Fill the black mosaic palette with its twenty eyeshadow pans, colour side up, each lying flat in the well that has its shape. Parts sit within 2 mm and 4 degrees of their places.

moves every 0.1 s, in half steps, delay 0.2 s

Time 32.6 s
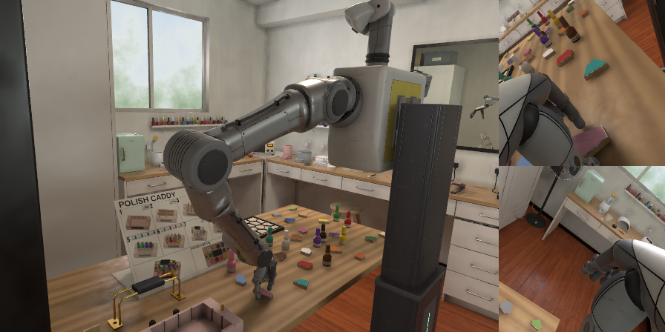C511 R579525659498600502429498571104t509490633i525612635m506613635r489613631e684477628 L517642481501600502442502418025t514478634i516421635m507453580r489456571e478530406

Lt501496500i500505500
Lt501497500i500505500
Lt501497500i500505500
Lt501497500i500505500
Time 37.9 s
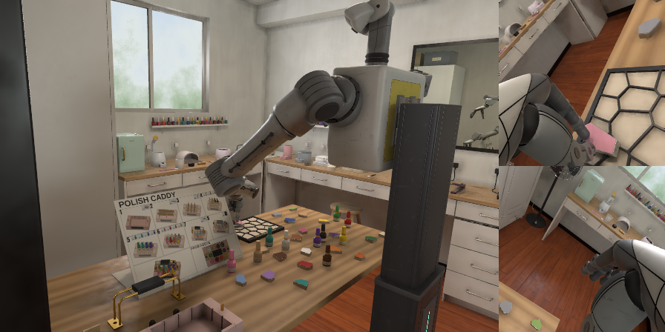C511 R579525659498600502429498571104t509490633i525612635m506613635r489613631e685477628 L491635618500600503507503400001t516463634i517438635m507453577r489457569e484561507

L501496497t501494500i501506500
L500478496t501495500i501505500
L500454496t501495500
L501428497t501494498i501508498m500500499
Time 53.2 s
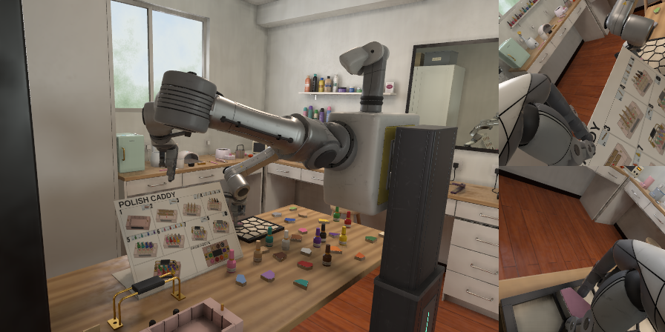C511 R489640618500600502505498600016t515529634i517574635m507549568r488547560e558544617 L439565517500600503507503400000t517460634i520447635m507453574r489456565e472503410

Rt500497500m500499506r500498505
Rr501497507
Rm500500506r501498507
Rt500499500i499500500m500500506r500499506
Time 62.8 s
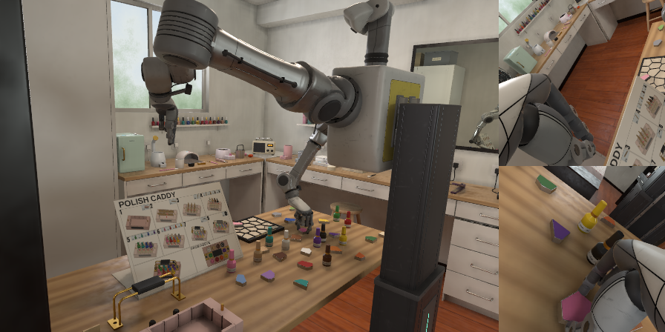C511 R567643611501600498562498422021t514525634i517576635m507547572r489544563e595524639 L439535517500600503507503400000t517460634i520447635m507453574r489456565e472474410

R486434499500514500500t501514497 Li500497500
R469424497500522500500t501514497m500501498r500501499 Li500498500
R445432491500530500500t501514497
R424448487500536500500t501514497
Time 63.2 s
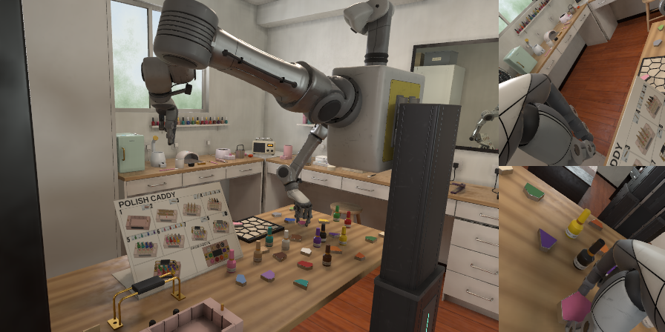C511 R564631610501600498556498417021t514525634i517576635m507548568r489546561e597517642 L439535517500600503507503400000t517460634i520447635m507453574r489456565e472474410

R408468486497540499500t501514497
R404484486498544501500t501514497e466514484
R403494485500548500500t501514497
R405498484501548502500t501514497
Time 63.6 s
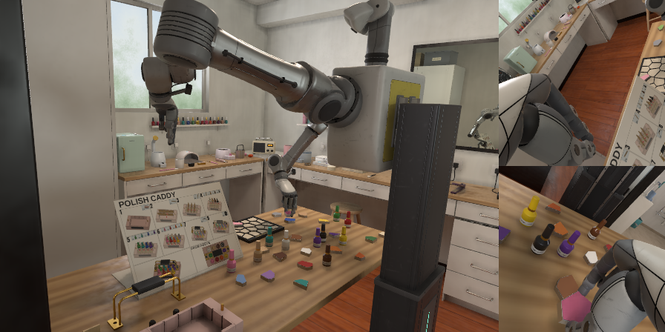C511 R546622608501600498531497405022t514525634i517576635m507548567r489546560e595512642 L439535517500600503507503400000t517460634i520447635m507453574r489456565e472474410

R405500486499548503500t501514497
R405500486499550503500t501514497
R403500485501550502500t501514497
R403502485501546502500t501514497
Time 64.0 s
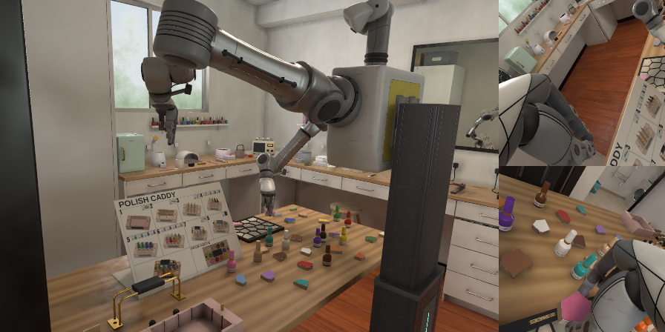C511 R527621606501600497500497400022t514525634i517576635m507548567r489546560e587516638 L438535517500600503507503400000t517460634i520447635m507453574r489456565e472473410

R403508485502544504500t501514497
R403516485502542504500t501514497
R415532487502536504500t501514497
R432548489502530504500t501514497
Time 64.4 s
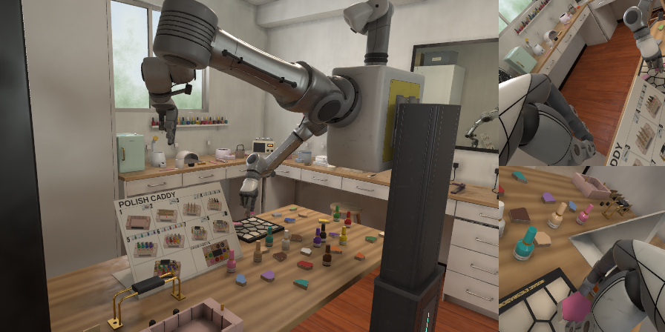C511 R502623603500600498462498408021t514525634i517576635m507548567r489546560e579522632 L438535517500600503507503400000t517460634i520447635m507453574r489456565e472473410

R457554492502522504500t501514497
R481548494502514504500t501514497
R496528500t501514497
R502510499501502502500t501514497
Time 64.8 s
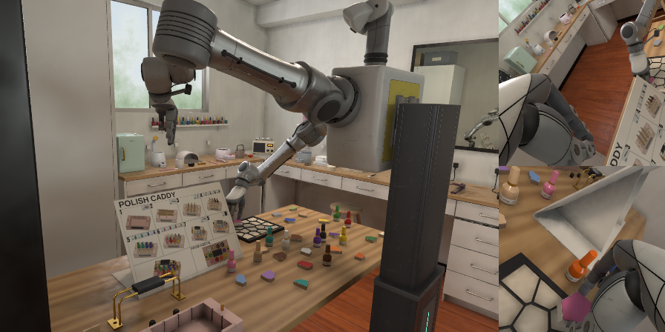C511 R489633602500600498444498417021t514525634i517576635m507548567r489546560e571533622 L438535517500600503507503400000t517460634i520447635m507453574r489456565e472473410

Rt501514497
Rt501514497
R503498501501500502500t501514497
R503502501t501514497
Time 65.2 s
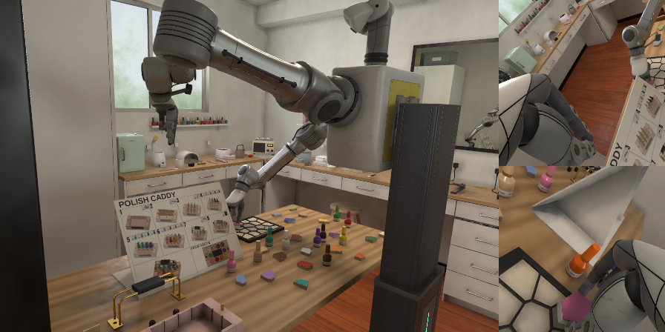C511 R488635602499600498443498418021t514525634i517576635m507548567r489546560e571536620 L439535518500600503507503400000t517460634i520447635m507453574r489456565e472473410

R502506499t501514497
R502510499t501514497
R502512499t501514497
R502512499t501514497
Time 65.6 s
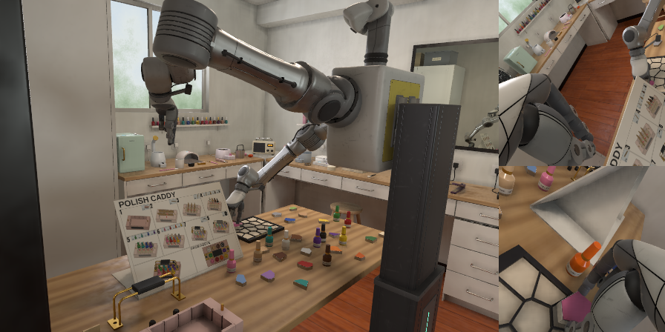C511 R488636602499600498443498418021t514525634i517576635m507548567r489546560e571537619 L439535517500600503507503400000t517460634i520447635m507453574r489456565e472473410

R503510501t501514497
R504506500t501514497
R504504500498500501500t501511498i501489498
Rt500504499i500496499
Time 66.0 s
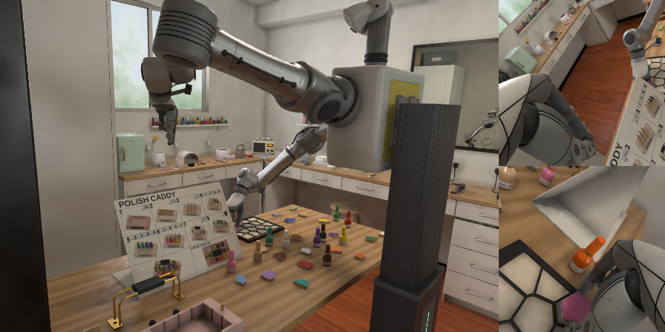C511 R488639602499600498443498418021t514525634i517576635m507548567r489546560e570540617 L439535517500600503507503400000t517460634i520447635m507453574r489456565e472473410

Rt500499500i500501500
hold
Ri500501500
Rt500499500i500502500
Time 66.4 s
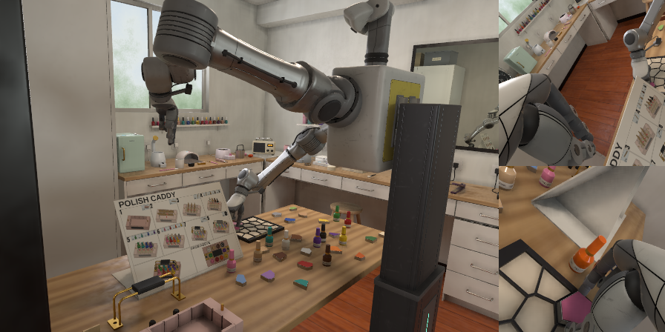C511 R488640602498600497443497418023t514523634i516577635m507548567r489546560e570542616 L439535517500600503507503400000t517460634i520447635m507453574r489456565e472474410

Rt499497500i500504500
Rt499496500i500505501
R504500498t500498500i500506501
hold
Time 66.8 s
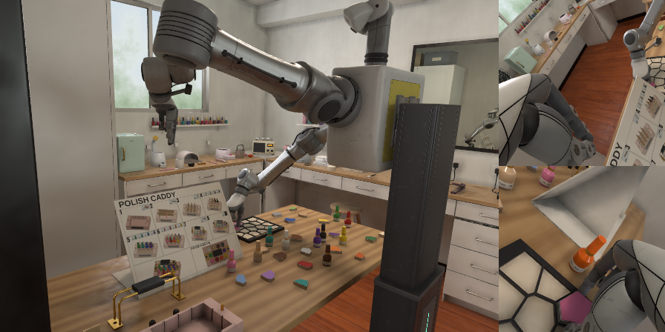C511 R488640602498600497443497418026t514521634i517578635m507548567r489546560e570542616 L439535517500600503507503400000t517460634i520447635m507453574r489456565e472474410

Rt500501500i500505500m500500501r500500501 Li500497500
Ri500500499m500499504r500499504
hold
Rm500499505r500498504
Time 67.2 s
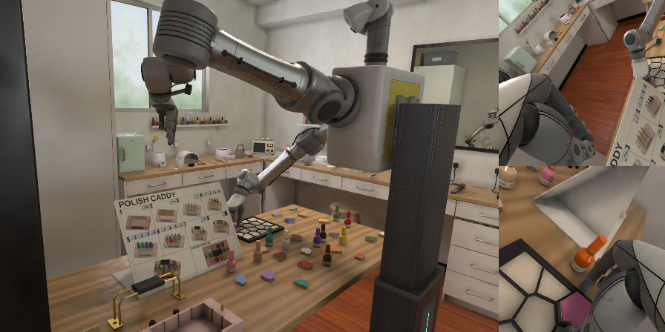C511 R488640602498600497443497418030t514520634i517584636m507548568r489546561e570542616 L438535517500600503507503400000t517460634i520447635m507453574r489456565e472474410

Ri500499500m500500506r500498505
R503494501t500499500m500500506r500499505
R503478501500502500500m500500505r500500504
R505458502500508500500t500497500i500502500m500500504r500500503
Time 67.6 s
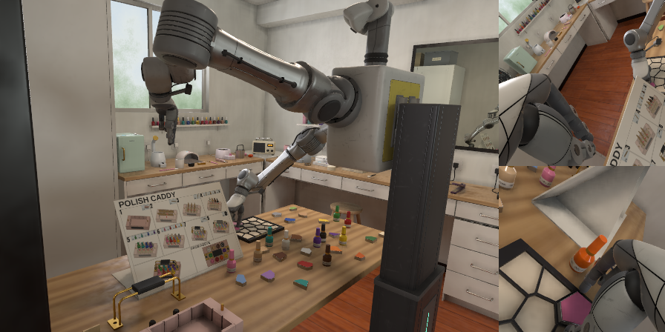C511 R488640602498600498443497418028t514520634i517582635m507547574r489544566e570542616 L439535517500600503507503400000t517460634i520447635m507453574r489456565e472473410

R515444510500520500500t499495500i500506500
R523436522500532500500t499495500
R536442537500544500500
R546454550498552501500
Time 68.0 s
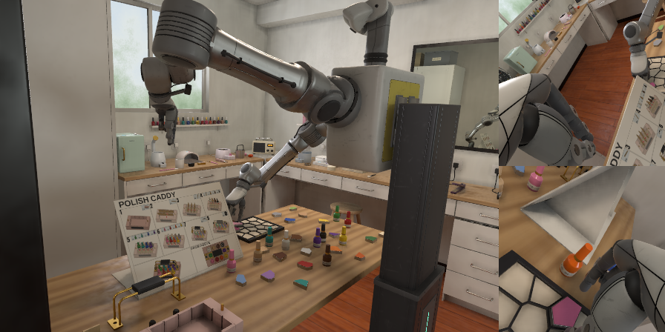C511 R489631603498600498434498425034t513516634i517586635m507547580r489543571e574533624 L438535517500600503507503400000t517460634i520447635m507453574r489456565e472473410

R551468556498556501500
R551480556498558501500
R549490556500560500500
R549496556500560500500
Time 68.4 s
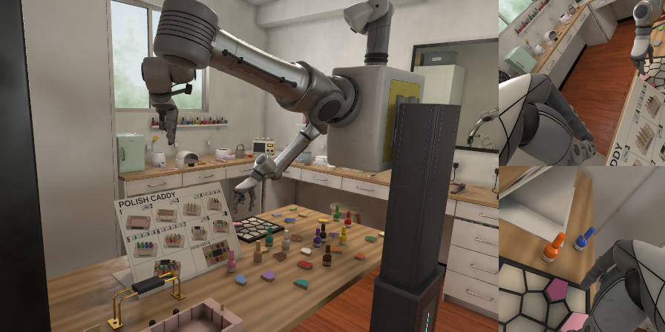C511 R499622614497600499410497456037t513514634i517588635m507547580r489543571e587520637 L439534518500600503507503400000t517459634i520447635m507453574r489456565e472473410

R548498554500560500500
R546500550500560500500
R545500548502562499500
R545500548502562499500
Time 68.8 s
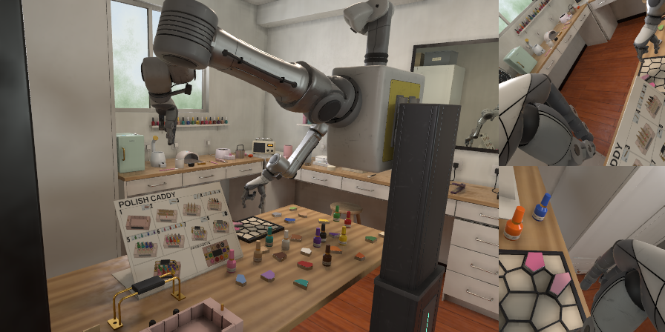C511 R509621626497600500400497501037t513514634i517588635m507547580r489543571e598514643 L439535517500600503507503400000t517459634i520447635m507453574r489456565e472473410

R542498548502562499500
R542500548502562499500
R541500546502562499500e503500501
R541500546502564499500e497500499
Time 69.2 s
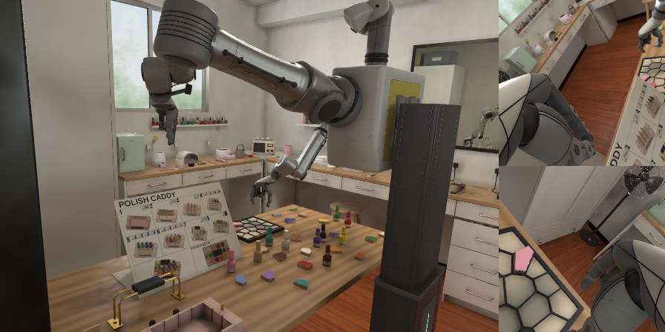C511 R519621636498600501412498547037t513514634i517588635m507547580r489543571e603511645 L439535517500600503507503400000t517459634i520447635m507453574r489456565e472474410

R539500547502564499500e499506498
R540500544502562499500e496508497
R540500544502562499500
R539500547502562499500
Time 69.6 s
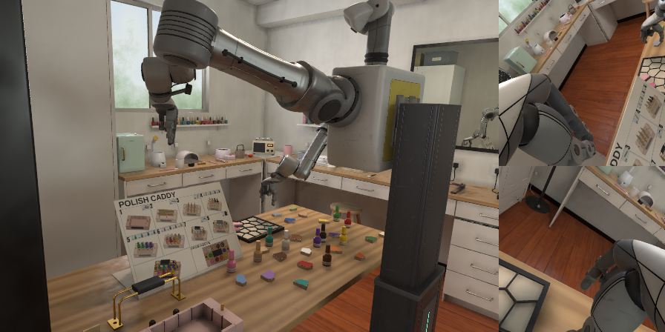C511 R527621645498600501439498579037t513514634i517588635m507547580r489543571e605511645 L439535517500600503507503400000t517459634i520447635m507453574r489456565e472473410

R539500547501562497500e491510496 Lt501496499i500498500
R539500547501564497500e488508495
R540500549502564499500e488508495
R541500550502562499500
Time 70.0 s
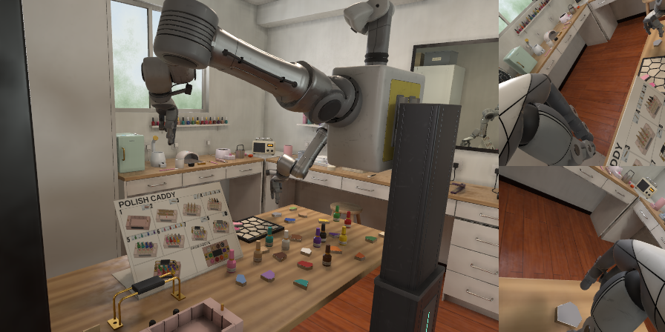C511 R536621655499600502482498598037t513514634i517588635m507547580r489543571e606513645 L439535517500600503507503400000t517459634i520447635m507453574r489456565e472473410

R541500550500562500500
R544500551500562500500
R546500555499562498500e493512495
R548504558499560498500e490512494
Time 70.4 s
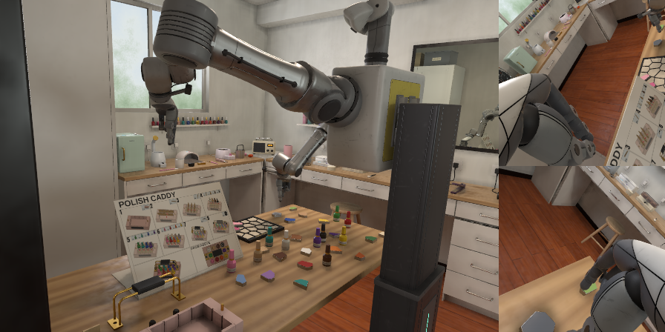C511 R547621667500600502535498594037t513514634i517588635m507547580r489543571e606515645 L439535517500600503507503400000t517459634i520447635m507453574r489456565e472473410

R549508560500558500500e487520493
R550514562502558499500
R548524558502552499500
R542536548500544500500
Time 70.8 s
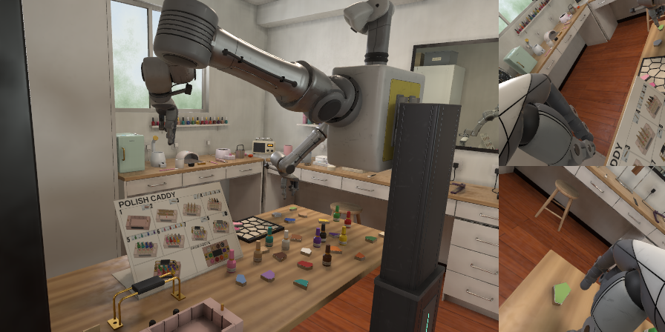C511 R558623680502600501573498568037t513514634i517588635m507547580r489543571e606517645 L439535518500600503507503400000t517459634i520447635m507453574r489456565e472473410

R527540533500534500500
R516540516502522499500
R507524505502510499500
Lt501497499
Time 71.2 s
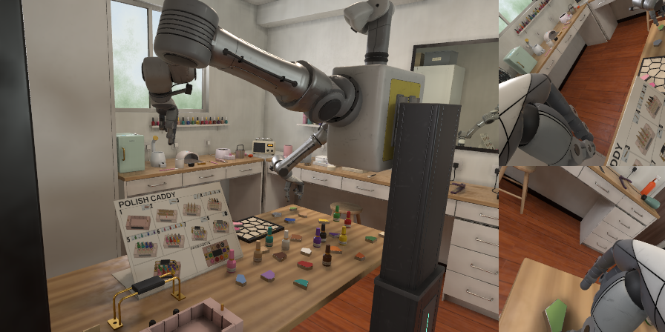C511 R565629688502600500589498545037t513514634i517588635m507547580r489543571e603526641 L439535518500600503507503400000t517459634i520447635m507453574r489456565e472473410

R502500499501500502500
hold
hold
R500508500
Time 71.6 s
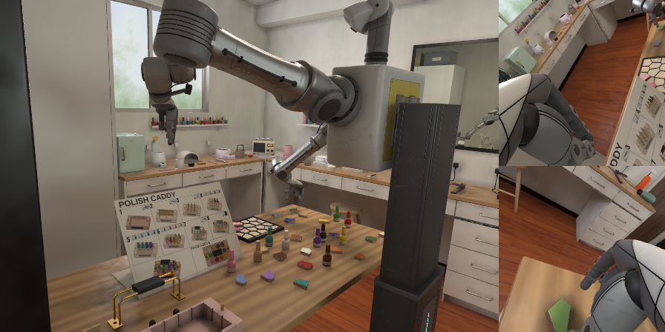C511 R566633689502600500591498540037t513514634i517588635m507547580r489543571e601530639 L439535517500600503507503400000t517459634i520447635m507453574r489456565e472473410

R500520500503500501500
R499532498
R499536498
R501530497
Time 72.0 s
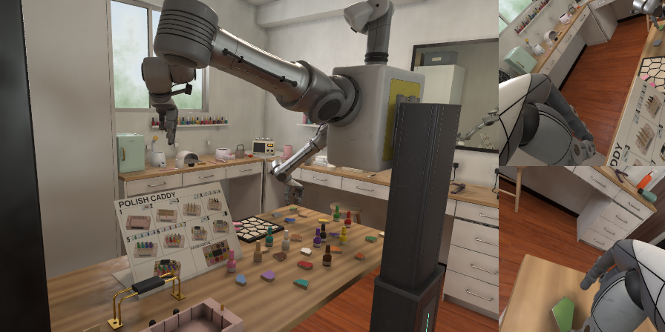C511 R566636689502600501591497540037t513514634i517588635m507547580r489543571e600532638 L439535518500600503507503400000t517459634i520447635m507453574r489456565e472473410

R504522498
R502512499
hold
R504498498
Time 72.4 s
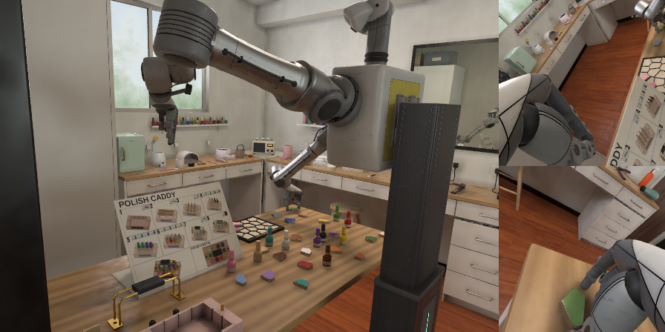C511 R565643689502600501591498540037t513514634i517588635m507547580r489543571e597538634 L439535518500600503507503400000t517459634i520447635m507453574r489456565e472473410

Rt501503500i500498500
Rt501506500i500495500
Rt501505500
Ri499495500
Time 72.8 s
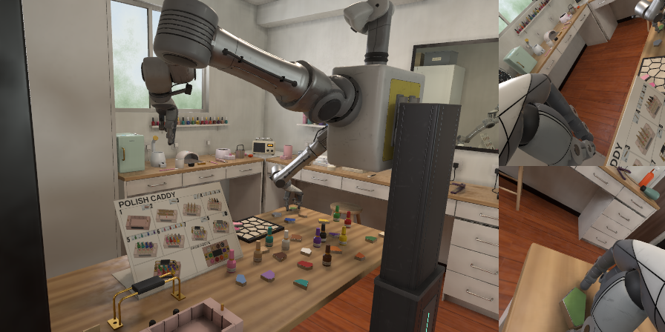C511 R565643689502600502591498540035t513516634i517587635m507547580r489543571e596539633 L439535517500600503507503400000t517459634i520447635m507453574r489456565e472473410

Rt500501500i499496500
Rt500502500i500496500
Rt500503500i500496500
Rt500501500i501498500
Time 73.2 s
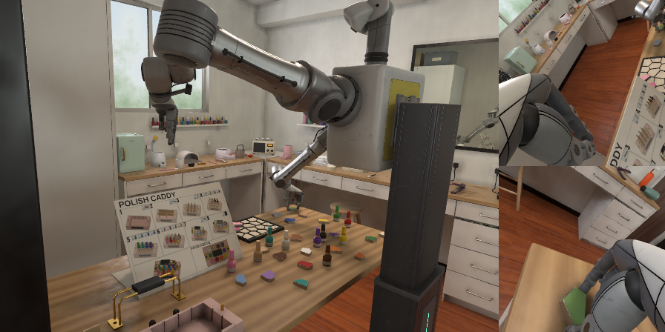C511 R565643689502600502591497540028t514520634i516580635m507547580r489543571e596539633 L439535518500600503507503400000t517459634i520447635m507453574r489456565e472473410

Rt500506499i501494499m500500498r500500499
Rt501512498i502488498m500500496r500500497
Rt501514498i501487498
Rt501514498i501486498m500500497r500500497
Rt501515497m500500497r500500497
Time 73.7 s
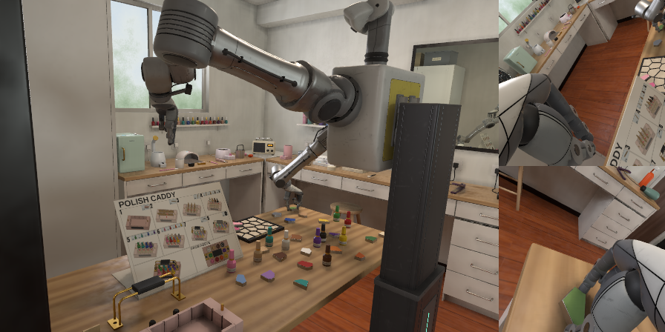C511 R565643689502600502591498540026t514521634i517579635m507547577r489544569e596539633 L439535518500600503507503400000t517459634i520447635m507453574r489456565e472473410

Rt501514497i501486497m500500497r500500497
Rt501514497m500500497r500500497
R504494498t501514498m500500497r500501497
R502476499500496500500t501515497m500500497r500501497e503476514
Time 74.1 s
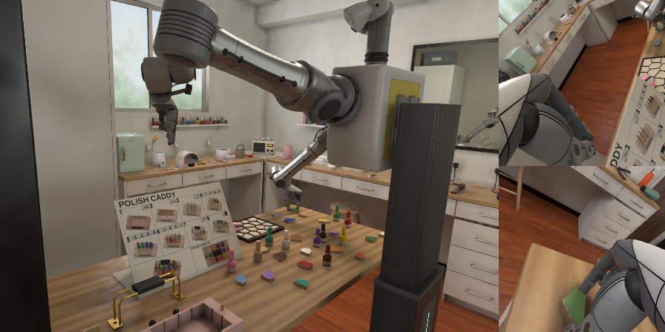C511 R565643689502600502591497540025t514521634i516579635m507547573r489544565e596539633 L439535517500600503507503400000t517459634i520447635m507453574r489456565e472473410

R499454498500490500500t501515497m500500497e515452528
R494434489500480500500t501515497m500501497r500501498
R485424476500470500500t501515497
R470432457498460501500t501515497r500501499
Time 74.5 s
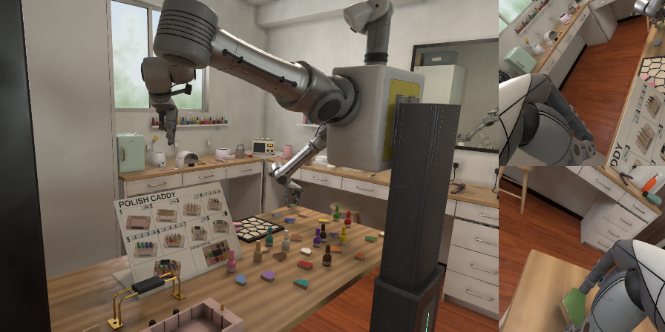C511 R564636689502600502589497545026t514521634i516578635m507547570r489545562e599533637 L438535518500600503507503400000t517459634i520447635m507453574r489456565e472473410

R455446443497450499500t501515497r500501499
R446466434497444499500t501515497e493464508 L502498499
R443480433498442501500t501515497e486474503
R445492432498440501500t501514497e491486500
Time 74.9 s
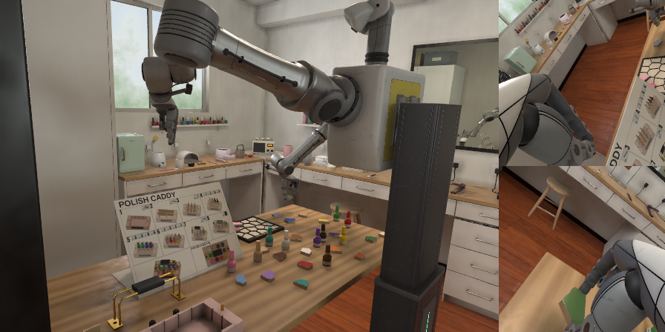C511 R556623679501600503569497572026t514521634i516579635m507548568r489546560e606519644 L439534517500600503507503400000t517459634i520447635m507453574r489456565e472473410

R447498433498438501500t501514497e490494499
R448498435500438500500t501514497e489498497
R449498436500438500500t501515498e489496497
R450500438498436501500t501515498e487494498
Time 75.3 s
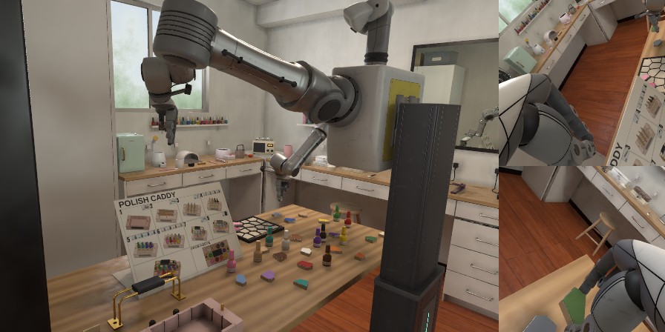C511 R543621665501600503530497595026t514521634i516578635m507548568r489546560e604515644 L438535518500600503507503400000t517459634i520447635m507453574r489456565e472473410

R451500440499436503500t501515498e490494499
R451500440499436503500t501515497e489496497
R451500440498436501500t501515497e489496497
R451498440498436501500t501515497e486498496
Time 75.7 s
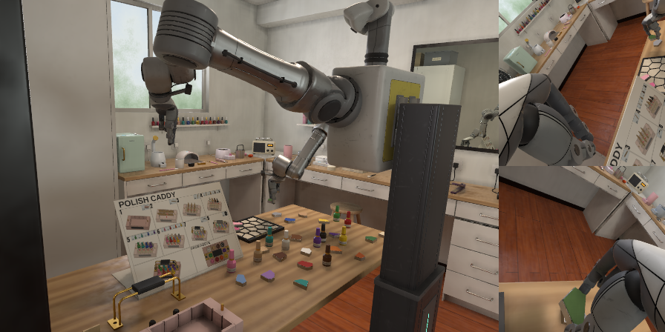C511 R531621652500600503483497598026t514521634i516578635m507548568r489546560e601514644 L438535518500600503507503400000t517459634i520447635m507453574r489456565e472474410

R450498438498436501500t501514497e484496495
R450498438498436501500t501514497e480500493
R449500439498438501500t501515497e479502491
R447500436497438504500t501515497e474502489
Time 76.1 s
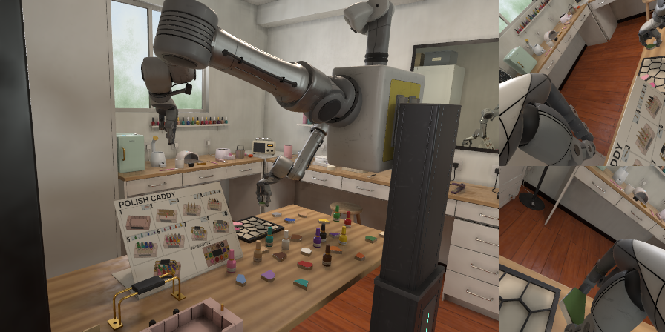C511 R521621641499600502444497583026t514521634i516579635m507548568r489546560e598512643 L439535518500600503507503400000t517459634i520447635m507453574r489456565e472473410

R446502434497438504500t501515497e467504486
R442506431498440501500t501514497
R440514432498444501500t501514497
R448532437498452501500t501514497
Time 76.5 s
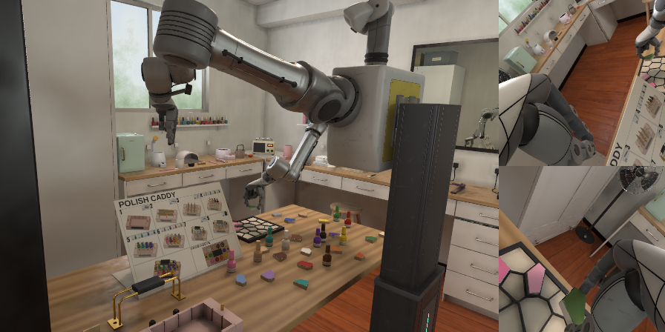C511 R507622625498600501410498543026t514521634i516579635m507548568r489546560e591512641 L439535518500600503507503400000t517459634i520447635m507453574r489456565e472473410

R458546448498458501500t501515498
R473550467499468503500t501515498
R488546486499480503500t501515498
R497528495499490503500t501515497
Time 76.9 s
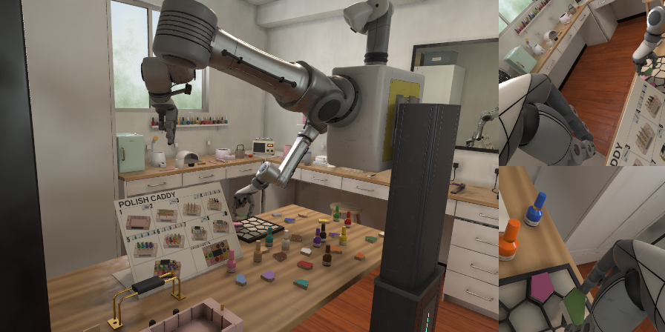C511 R495630613499600500400499510026t514521634i516578635m507548568r489546560e583519635 L438535517500600503507503400000t517459634i520447635m507453574r489456565e472473410

Rt501515497
R503498501498500501500t501515497
Rt501514497
Rt501514497
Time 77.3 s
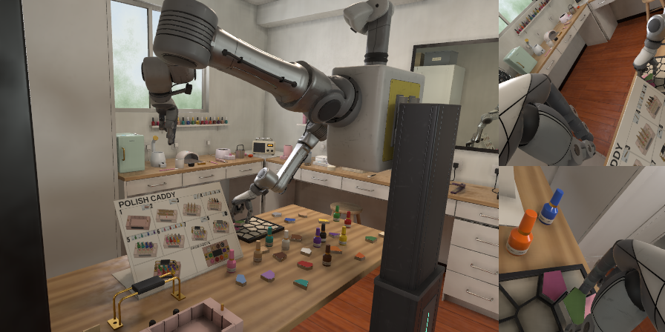C511 R494635611498600500400498503026t514521634i516579635m507548568r489546560e583527632 L439534518500600503507503400000t517459634i520447635m507453574r489456565e472473410

Rt501514497
Rt501515497
R502500499t501515497
R500504500t501514497
R500508500501498502500t500514497
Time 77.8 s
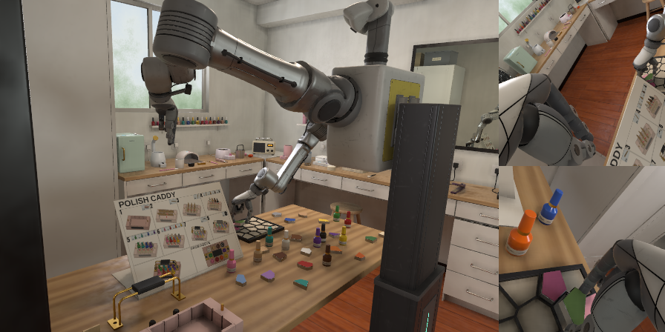C511 R494635611498600499400498503026t514521634i516578635m507548568r489546560e583527633 L438535517500600503507503400000t517459634i520447635m507453574r489456565e472473410

R501512502t500514497
R501512502t500515498
R500510500t500515498
R502510499t500515498
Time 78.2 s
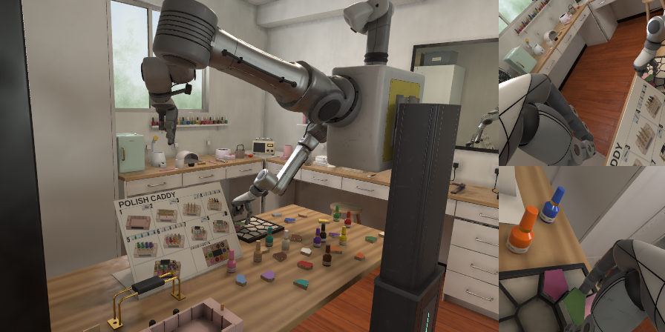C511 R494637612497600500400497502026t514521634i516578635m507548568r489546560e584530632 L438535517500600503507503400000t517459634i520447635m507453574r489456565e472473410

R504506498t500515497
R504502500t500507499i501493499
Rt500500499i500499500
Rt500499500i500501500
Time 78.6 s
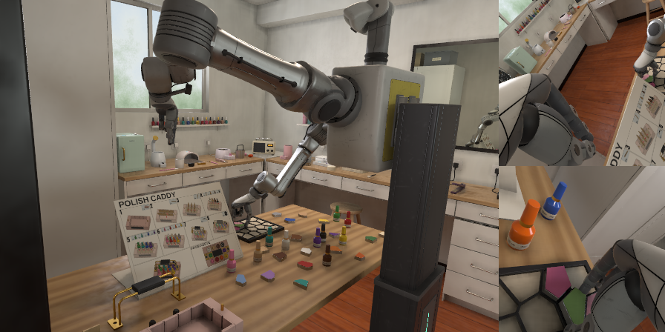C511 R494640612497600500400497502026t514521634i516578635m507548568r489546560e584532631 L439534517500600503507503400000t517459634i520447635m507453574r489456565e472473410

R502502499
Rt500498501
Ri500501500
Rt499495500i500504500
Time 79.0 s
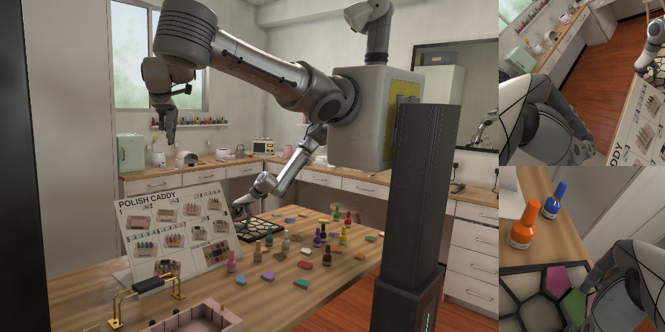C511 R494640612497600500400497502028t514520634i516581635m507548568r489546560e584532631 L439535517500600503507503400000t517459634i520447635m507453574r489456565e472473410

Rt499494500i500504500
Rt499494500
Rt499494500
Rt499494500
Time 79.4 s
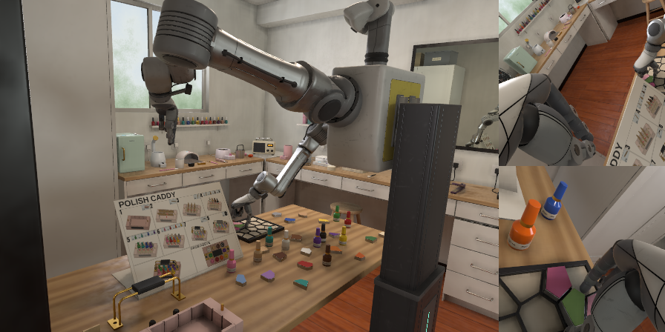C511 R494640611497600500400497502031t513519634i516583635m507548568r489546560e583532630 L439535517500600503507503400000t517459634i520447635m507453574r489456565e472474410

hold
Rt499495500i500499500
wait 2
R504476500498498501500t499498501
R505450497498494501500t500500501i501498500m500499512r500497511e493452515
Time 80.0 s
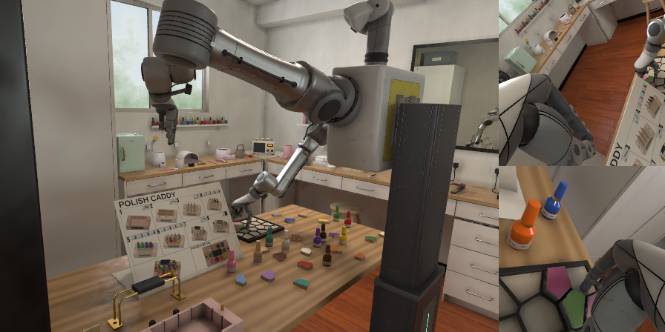C511 R493640611497600500400497502036t513514633i516584635m507548568r489546560e583532630 L439535517500600503507503400000t517459634i520447635m507453574r489456565e472473410

R508430486500488500500t501505500i501496500
R517422473500480500500t500504500i500497500
R530428450500470500500t501503500
R541442430500464500500t501503500
